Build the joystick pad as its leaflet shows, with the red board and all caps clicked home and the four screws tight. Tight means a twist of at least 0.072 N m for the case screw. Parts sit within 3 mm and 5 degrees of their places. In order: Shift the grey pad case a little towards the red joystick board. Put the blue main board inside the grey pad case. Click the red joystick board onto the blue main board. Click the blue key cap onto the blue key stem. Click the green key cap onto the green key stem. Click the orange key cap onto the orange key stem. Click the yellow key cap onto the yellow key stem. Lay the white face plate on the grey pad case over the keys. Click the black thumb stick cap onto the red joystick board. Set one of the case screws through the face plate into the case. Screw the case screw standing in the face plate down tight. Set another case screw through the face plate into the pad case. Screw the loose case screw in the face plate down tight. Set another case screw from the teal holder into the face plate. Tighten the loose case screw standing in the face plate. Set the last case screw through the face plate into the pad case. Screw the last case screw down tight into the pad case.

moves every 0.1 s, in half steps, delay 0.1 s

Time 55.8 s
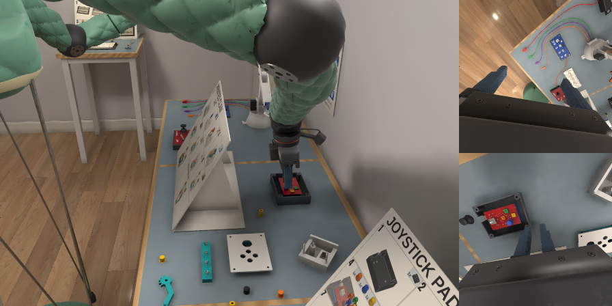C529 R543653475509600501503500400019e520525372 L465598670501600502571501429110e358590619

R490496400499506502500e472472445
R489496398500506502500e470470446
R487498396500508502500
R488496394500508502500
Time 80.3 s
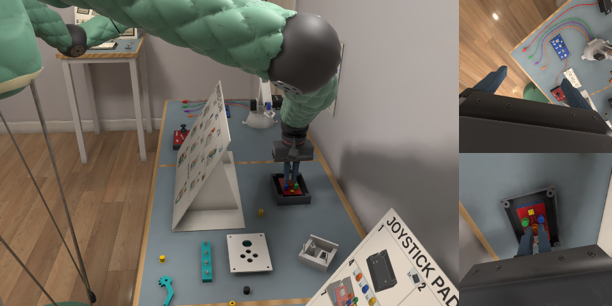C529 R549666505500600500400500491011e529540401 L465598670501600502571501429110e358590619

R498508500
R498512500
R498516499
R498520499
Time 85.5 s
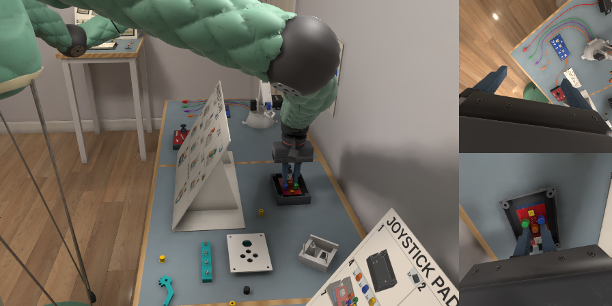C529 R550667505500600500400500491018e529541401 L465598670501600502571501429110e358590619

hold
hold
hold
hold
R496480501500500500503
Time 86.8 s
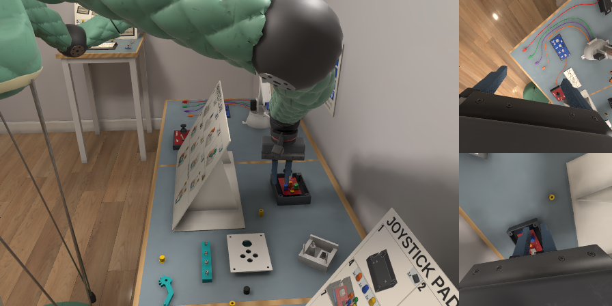C529 R536653478501600501401501511022e521528376 L465598670501600502571501430110e358590619

R450498407499520502500
R448498406499518502500
R445498404500520500500
R448498406500520500500
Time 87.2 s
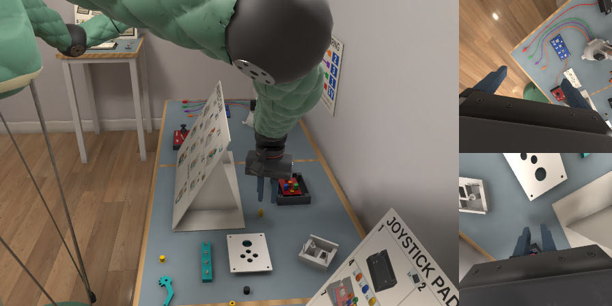C529 R526654460500600500403500524022e513521360 L465598670501600501571500429110e358590619

R445498404500518500500
R442498405500518500500
R439496410500518500500
R436496415500514500500
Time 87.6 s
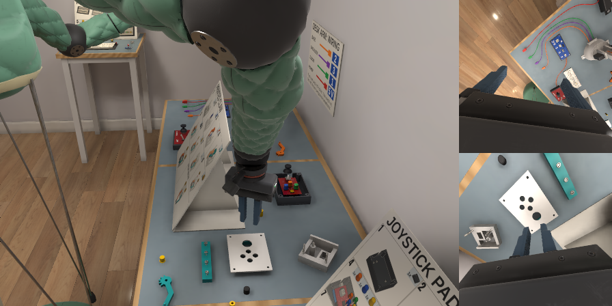C529 R514654439500600500407500538022e504512347 L465598670501600502571501429110e358590619

R429498421500512500500
R415498439498502500500
R402498462498490500500
R394498487500474500500
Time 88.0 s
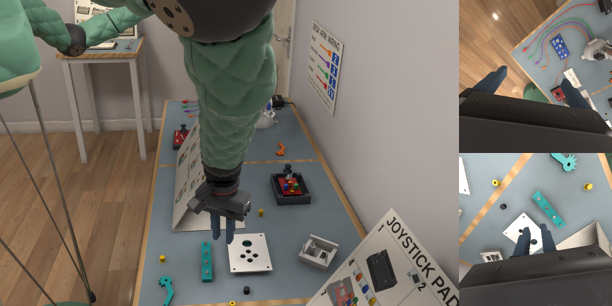C529 R496654426500600500408500539022e499505341 L465598670501600502571501429110e358590619

R390498505500462500500
R395500518500454500500
R397508525500450502500
R415526523500456500500
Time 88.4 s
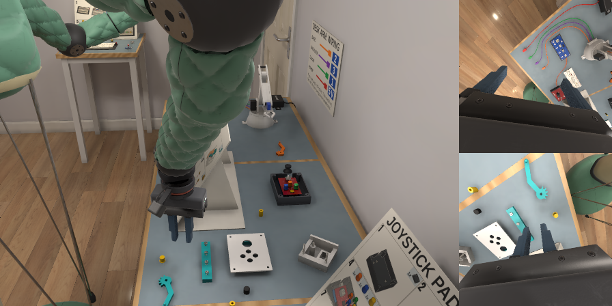C529 R473655429500600500400500506022e501511344 L465598670501600501571501429110e358590619

R440540515500470500500
R463544509500484500500e526552537
R486538501500494500500
R498526500
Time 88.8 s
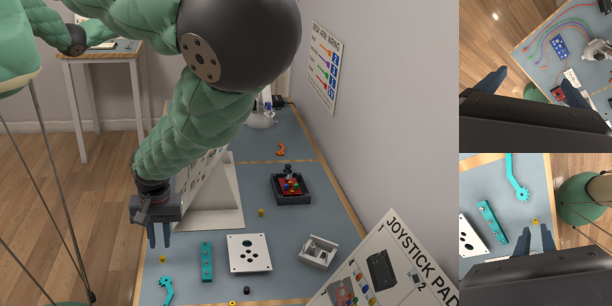C529 R465664432500600501400500491022e506521351 L466598670501600502571501429110e359590619

R496512499
R498504500
hold
hold
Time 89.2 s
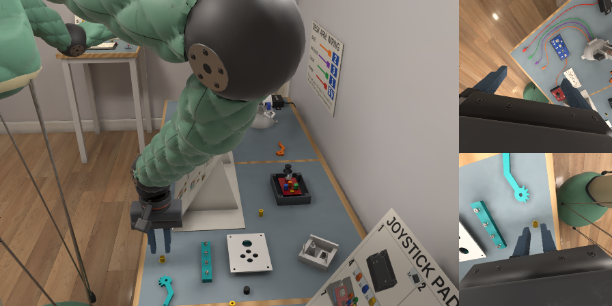C529 R465666431500600500400500491022e506523352 L465598670501600502571501429110e358590619

hold
hold
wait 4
R498512500498500500505
R498524500
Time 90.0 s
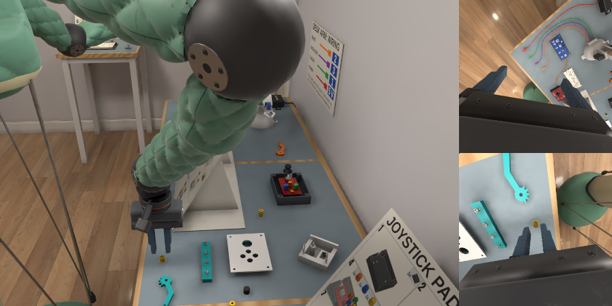C529 R465667431500600500400500491022e507524353 L465598670501600502571501429110e358590619

R498528499
R498526499
R496520499
R498510499
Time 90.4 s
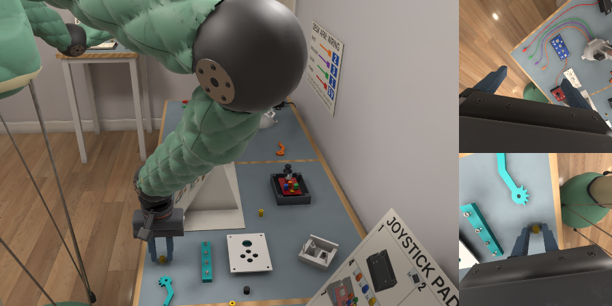C529 R465673431500600500400500491027e508528355 L466598670501600502571501429110e358590619

hold
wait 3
R498498500
hold
hold
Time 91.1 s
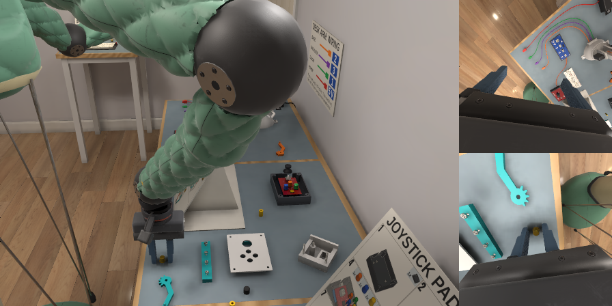C529 R465674431500600500400500491027e508529356 L465598670501600502571501429110e358590619

R496498501500500500473
hold
hold
hold
hold
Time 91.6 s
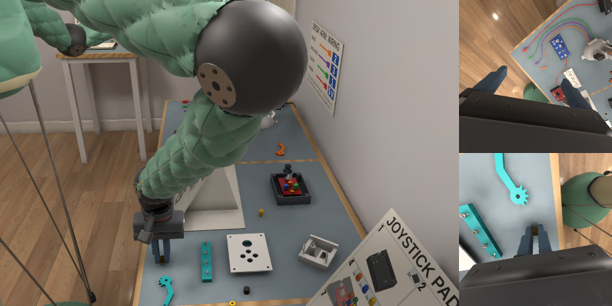C529 R465674432500600500400499491011e508529356 L465598670501600502571501429110e358590619

hold
R498480499
R498460499
R500438498
R508420498502504500500
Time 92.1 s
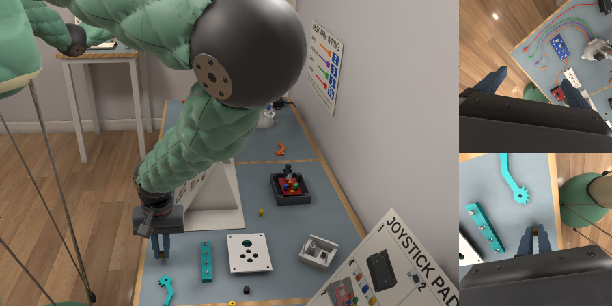C529 R466666431500600500400500491011e506523352 L465598670501600502571501429110e358590619

R537424491500512500500
R567440481500520500500
R589464478500526500500
R599484477500530500500
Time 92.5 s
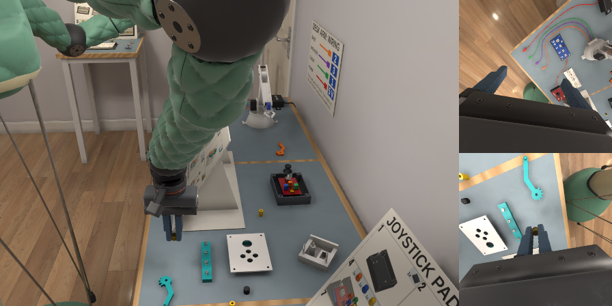C529 R482653427499600500400499508011e500508343 L465598670501600502571501430110e358590619

R601494483500528498500
R605496491500526498500
R601498508500522500500
R595496528500518498500
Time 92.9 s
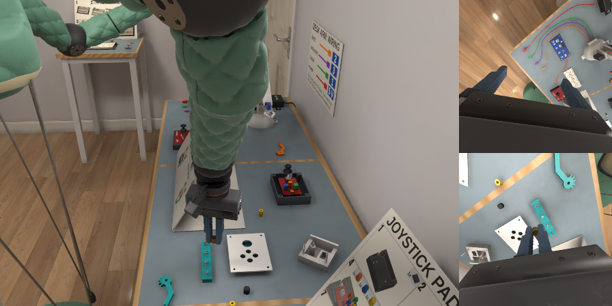C529 R503653426499600500403499525011e499505341 L465598670501600502571501429110e358590619

R579496555500508498500
R566496574500498500500
R558496585500490498500
R555498587500488498500
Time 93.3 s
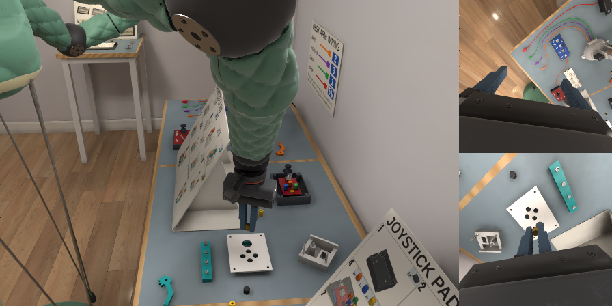C529 R519653441500600500403500525011e505513349 L465598670501600502571501429110e358590619

R554498592500486500500e550548568
R552496594502484500500
R556494600501482498500
R551496599500482498500
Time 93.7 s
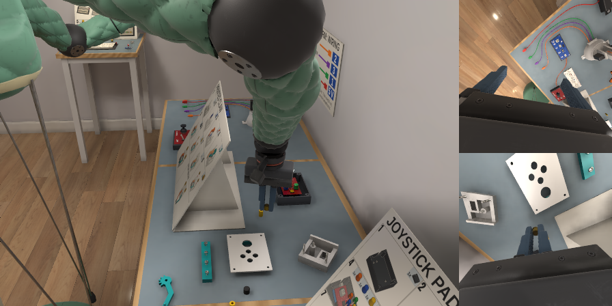C529 R531653462500600500401500514011e514521362 L465598670501600502571501429110e358590619

R547498591500482498500
R547496591500482500500
R548498593500482500500e541536591
R547502589500484498500e537534590
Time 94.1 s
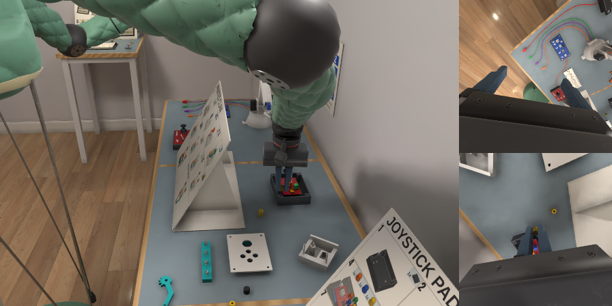C529 R543653482499600500400499501011e522529378 L465598670501600502571501429110e358590619

R542512580501484498500e533534591
R532524564502488500500e524536579
R517530537500492500500
R503532512
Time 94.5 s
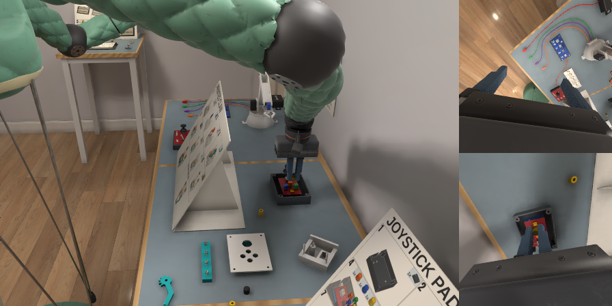C529 R550660496499600499400499491011e527535391 L466598670501600502571501429110e358590619

R498524499501500498500
R497510497
R498502499
R496498501
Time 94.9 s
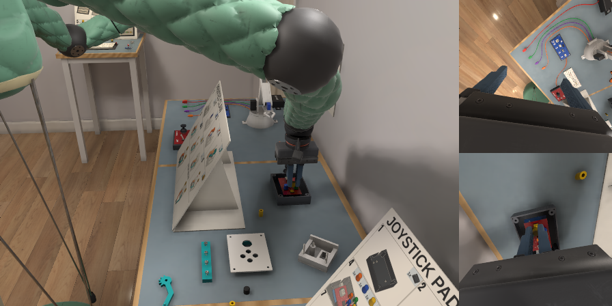C529 R550663496500600500400500491011e527537393 L465598670501600502571501429110e358590619

hold
hold
hold
hold
hold
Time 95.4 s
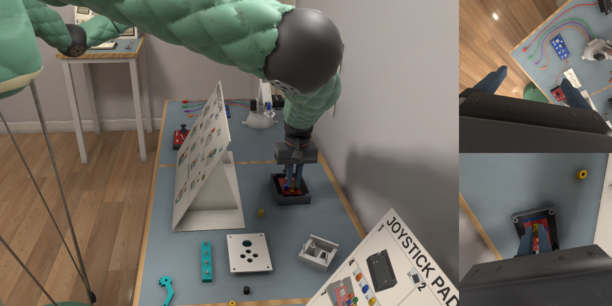C529 R550663496500600500400500491011e527537393 L465598670501600502571501429110e358590619

hold
R498502499
R496508501
R496510501
R498510500
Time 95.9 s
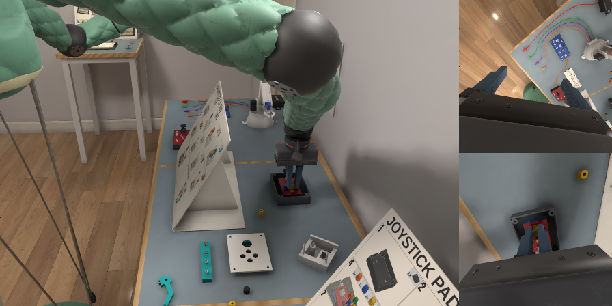C529 R550665496500600500400500491011e527538393 L465598670501600502571501429110e358590619

R498508500
R496508501
R496506499
R496504499
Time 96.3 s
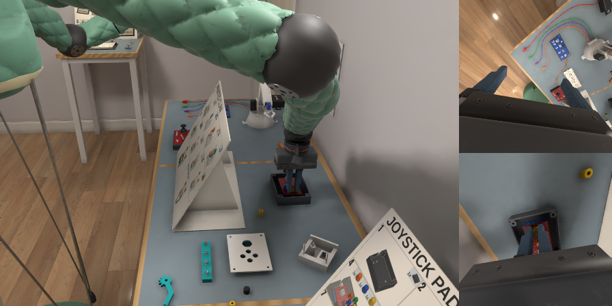C529 R550667496500600500400500491011e527539394 L465598670501600502571501429110e358590619

R498506499500500498500
R498510500501500496500
R498512500
R498514499
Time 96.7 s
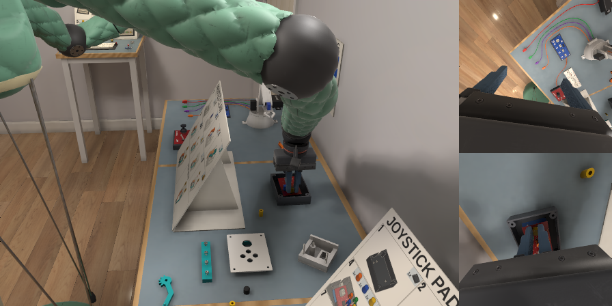C529 R550668496502600501400502491011e527539394 L465598670501600502571500429110e358590619

hold
R498512499
R500504498499500502500
R498498500
